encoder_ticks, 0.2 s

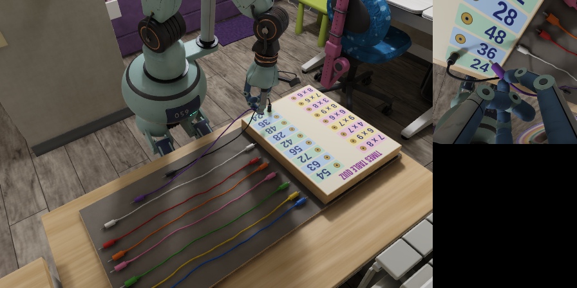R joints -21 5 120 -16 47 121, 351 96 129, 0 -14 -99, 1 -99 14, 14, tips 0 29 102, 9 3 144, -8 2 145. Torso joints 120. Base. Camera 948 -386 780, -61 34 -72, 54 84 -7
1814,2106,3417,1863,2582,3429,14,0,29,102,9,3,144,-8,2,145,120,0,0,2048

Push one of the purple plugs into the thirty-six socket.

1683,2187,3346,1705,2726,3652,0,0,29,102,-4,2,138,4,1,139,120,0,0,2048
